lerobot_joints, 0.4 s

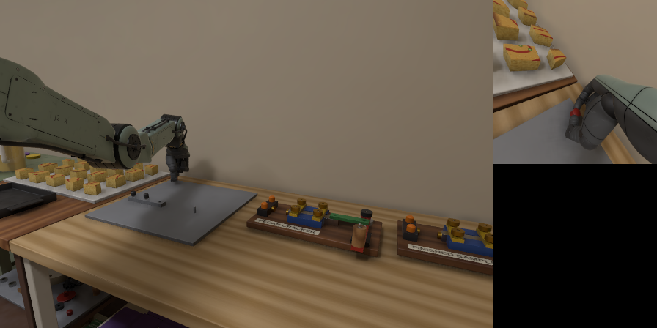R joints -19 59 38 7 -61 -12, 854 304 17, 0 0 -100, 87 49 1, 5, tips 22 38 128, 24 72 131, 8 54 77, -13 50 69. Torso joints 538. Base. Camera -17 -432 362, 87 43 -24, 44 -90 0
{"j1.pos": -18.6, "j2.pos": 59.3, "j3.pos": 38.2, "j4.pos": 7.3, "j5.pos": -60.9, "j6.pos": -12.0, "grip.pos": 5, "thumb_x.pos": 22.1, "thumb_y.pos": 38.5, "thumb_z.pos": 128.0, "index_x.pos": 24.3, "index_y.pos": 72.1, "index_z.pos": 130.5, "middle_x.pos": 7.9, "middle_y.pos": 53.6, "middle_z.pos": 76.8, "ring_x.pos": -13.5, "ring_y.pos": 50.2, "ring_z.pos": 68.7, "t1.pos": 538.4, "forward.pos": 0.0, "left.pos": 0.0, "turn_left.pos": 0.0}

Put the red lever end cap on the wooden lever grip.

{"j1.pos": -18.6, "j2.pos": 59.5, "j3.pos": 38.6, "j4.pos": 7.3, "j5.pos": -61.5, "j6.pos": -11.9, "grip.pos": 0, "thumb_x.pos": 23.5, "thumb_y.pos": 44.7, "thumb_z.pos": 125.9, "index_x.pos": 25.3, "index_y.pos": 65.8, "index_z.pos": 128.0, "middle_x.pos": 7.9, "middle_y.pos": 53.6, "middle_z.pos": 76.6, "ring_x.pos": -13.5, "ring_y.pos": 51.2, "ring_z.pos": 67.0, "t1.pos": 538.4, "forward.pos": 0.0, "left.pos": 0.0, "turn_left.pos": 0.0}
